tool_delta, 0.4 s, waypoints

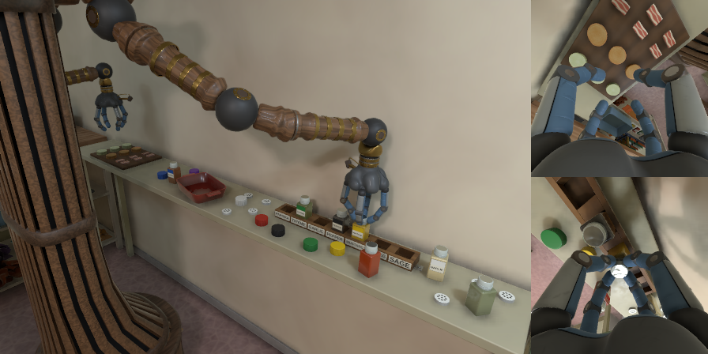R 316 566 1025, 0 100 0, 90 0 -44, 27, tips 0 -23 178, 23 0 178, 0 24 178, -24 -1 179. L -807 495 1873, 0 100 0, 77 0 -64, 75, tips 0 47 179, 47 0 179, 0 -47 179, -47 0 179. Base. Camera 1531, 0 39 92, 100 -1 0

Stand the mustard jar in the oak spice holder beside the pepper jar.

R500501498500500500503t500499500i501500500m500502500r499500500 L500500500499501501500t500500500i500500500m500500500r500500500 B500501500
